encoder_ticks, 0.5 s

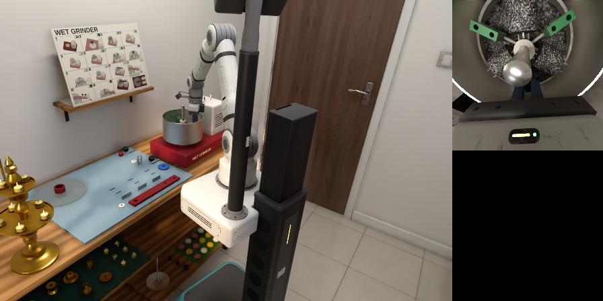R joints 20 28 109 0 43 -61, 530 -175 955, 0 0 -100, 66 -75 0, 12. Torso joints 522. Base. Camera -656 809 1611, 62 -64 -46, -69 -72 6
2279,2371,3289,2046,2533,1349,12,522,0,0,2048

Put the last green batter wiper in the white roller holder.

2279,2372,3288,2046,2533,1351,27,522,0,0,2048
